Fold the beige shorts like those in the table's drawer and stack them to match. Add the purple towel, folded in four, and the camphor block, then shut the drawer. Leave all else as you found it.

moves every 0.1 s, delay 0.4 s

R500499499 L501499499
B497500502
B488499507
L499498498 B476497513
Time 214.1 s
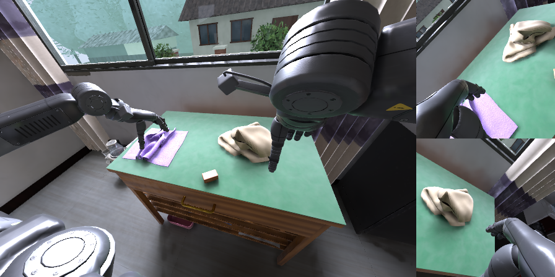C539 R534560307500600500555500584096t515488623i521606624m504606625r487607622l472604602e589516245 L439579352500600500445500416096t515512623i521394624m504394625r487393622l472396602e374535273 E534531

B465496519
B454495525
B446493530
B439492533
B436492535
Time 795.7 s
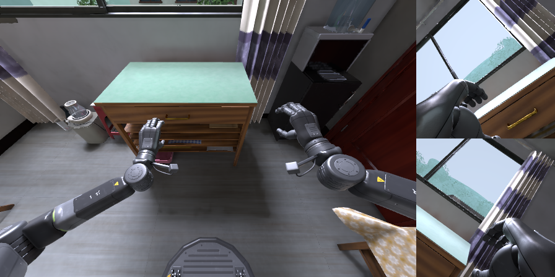C549 R562584340484558580488419557054t515513624i521581625m504581625r487582621l473584610e635563240 L449611350499558581500581442070t515495624i521411625m504411625r487411622l472411609e385602250 E500539

hold
hold
hold
hold
hold
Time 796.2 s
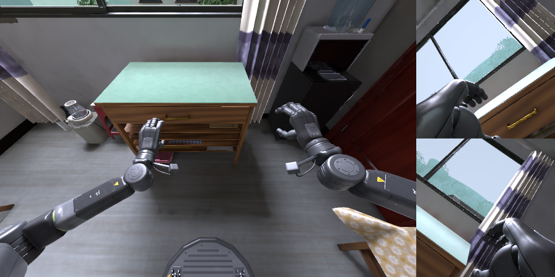C549 R562584340484558580488419557054t515513624i521581625m504581625r487582621l473584610e635563240 L449611350499558581500581442070t515495624i521411625m504411625r487411622l472411609e385602250 E500539

done
